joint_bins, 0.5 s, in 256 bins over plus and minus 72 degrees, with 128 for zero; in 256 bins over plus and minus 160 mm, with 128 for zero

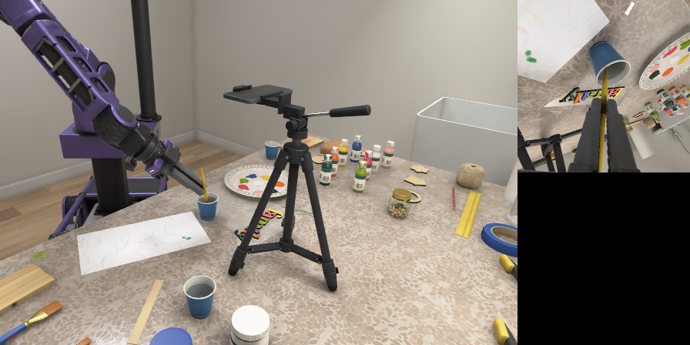R joints 17 47 48 114 29 26 -69, 403 331 103, -13 70 -70, -85 28 45, 7. Torso joints 54. Camera 1175 355 506, -90 14 -42, 13 99 5

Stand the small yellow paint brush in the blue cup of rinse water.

128 130 128 129 128 125 126 12 128
